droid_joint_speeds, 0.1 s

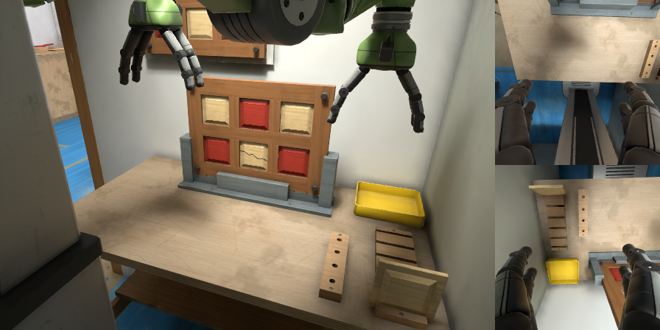R joints 27 -38 87 61 126 140 9, 394 -356 311, 0 0 -100, 0 100 0, 126, tips 18 -74 147, 18 74 147, -18 74 147, -18 -74 147. L joints -33 -60 96 80 111 158 -126, 315 47 370, 0 0 -100, 0 -100 0, 126, tips 18 74 147, 18 -74 147, -18 -74 147, -18 74 147. Torso joints 831. Base. Camera -222 -331 470, 86 31 -41, 34 -94 1

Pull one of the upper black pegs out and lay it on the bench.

[-0.01, 0.24, -0.10, -0.19, 0.02, -0.03, 0.03, 0.00, 0.000, 0.000, 0.000, 0.000, 0.000, 0.000, 0.000, 0.000, 0.000, 0.000, 0.000, 0.000, 0.03, 0.21, 0.02, -0.27, 0.01, 0.00, -0.03, 0.00, 0.000, 0.000, 0.000, 0.000, 0.000, 0.000, 0.000, 0.000, 0.000, 0.000, 0.000, 0.000, 0.000, -0.009, 0.003, 0.00]
